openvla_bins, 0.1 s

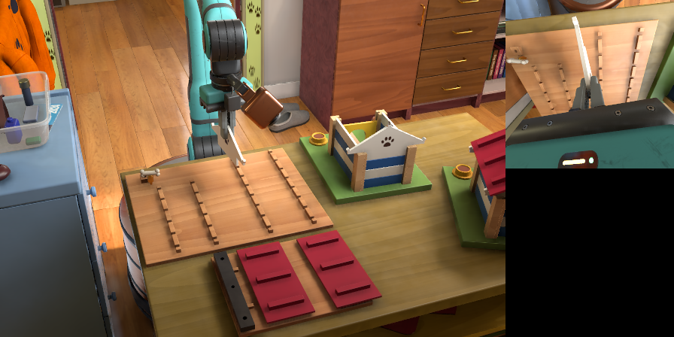R -58 -83 1374, 0 83 56, 90 -24 36, 5. Camera 839, -1 -83 -56

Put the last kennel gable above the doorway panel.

141 120 128 128 117 120 1
